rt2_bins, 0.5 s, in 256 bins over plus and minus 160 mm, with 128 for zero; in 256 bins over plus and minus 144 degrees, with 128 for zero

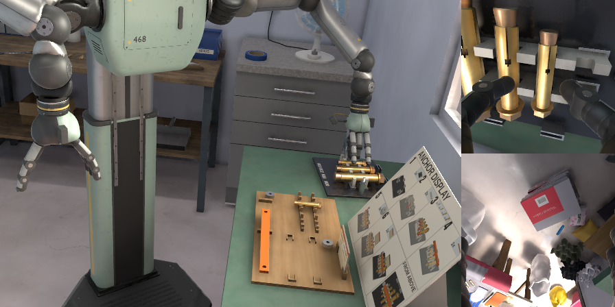R 381 -358 249, 0 0 -100, 0 100 0, 126, tips 0 -75 145, 23 74 147, 0 74 147, -23 74 147. L 352 618 71, 19 -13 -97, -81 55 -23, 40, tips 0 29 144, 23 -93 136, 0 -29 146, -23 -93 136. Camera 1330 -633 788, -72 54 -44, 57 82 8

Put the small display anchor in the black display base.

0 128 128 128 128 128 128 0 128 128 128 128 128 128 128 128 128 128 128 128 153 62 143 130 131 104 88 128 142 128 128 125 126 128 114 128 128 124 125
